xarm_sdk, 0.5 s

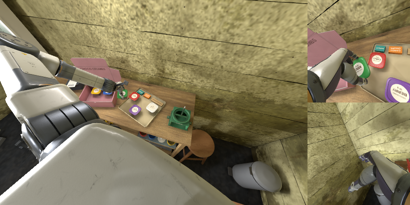R 328 -483 396, 87 32 -36, 44 -84 33, 96, tips 15 -12 123, 21 106 124, 4 106 125, -13 107 122, -28 104 102. L 400 539 144, 9 -11 -99, -73 -68 0, 53, tips 15 -1 125, 15 -93 126, 6 -45 62, -10 -42 57, -22 -42 51. Base. Head 36 54. Camera 110 42 752, 47 34 -81, 58 -81 0
right.set_servo_cartesian([327.9, -483.3, 396.2, 138.1, -60.7, 65.9])
right.set_gripper_position(850)
right.move_thumb(14.9, -12.0, 123.1)
right.move_index(21.1, 105.6, 124.2)
right.move_middle(3.9, 106.3, 125.3)
right.move_ring(-12.6, 106.7, 121.6)
right.move_little(-28.1, 104.4, 102.2)
left.set_servo_cartesian([400.2, 539.4, 143.6, 179.7, -8.0, -47.0])
left.set_gripper_position(467)
left.move_thumb(15.2, -1.3, 124.9)
left.move_index(15.0, -93.3, 126.4)
left.move_middle(6.2, -45.0, 62.4)
left.move_ring(-9.8, -42.4, 56.5)
left.move_little(-21.7, -41.7, 51.1)
base.move(0.0, 0.0, 0.0)
head.move(35.5, 54.5)

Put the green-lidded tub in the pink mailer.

right.set_servo_cartesian([327.2, -482.9, 396.6, 138.0, -60.6, 66.0])
left.set_servo_cartesian([347.5, 632.9, 144.1, 179.6, -7.7, -17.4])
left.set_gripper_position(330)
left.move_thumb(14.9, -12.2, 124.9)
left.move_index(14.9, -84.0, 127.8)
left.move_middle(6.3, -45.0, 62.3)
left.move_ring(-9.9, -42.6, 56.4)
left.move_little(-20.9, -40.9, 51.7)
